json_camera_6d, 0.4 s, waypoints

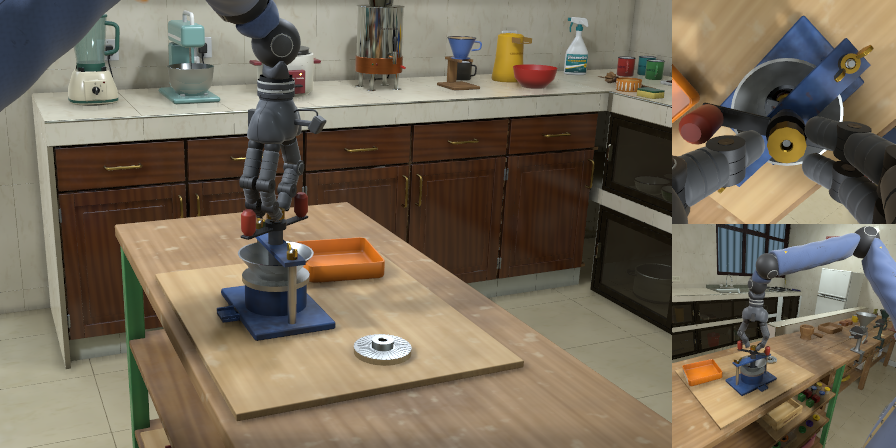R -100 -35 1447, -2 95 32, -45 28 -85, 29, tips 0 -26 177, 15 25 178, -15 26 178. Base. Camera 616, 2 -95 -30
{"arm": {"position": [-0.100, -0.035, 1.447], "rotation": [0.891, 0.166, -0.422, -0.453, 0.277, -0.847], "gripper": 0.029, "thumb": [0.000, -0.026, 0.177], "index": [0.015, 0.025, 0.178], "middle": [-0.015, 0.026, 0.178]}, "base": [0.000, 0.000, 0.000]}

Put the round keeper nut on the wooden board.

{"arm": {"position": [-0.098, -0.034, 1.446], "rotation": [0.307, 0.312, -0.899, -0.952, 0.083, -0.296], "gripper": 0.029, "thumb": [0.000, -0.026, 0.177], "index": [0.015, 0.025, 0.178], "middle": [-0.015, 0.025, 0.178]}, "base": [0.000, 0.000, 0.000]}
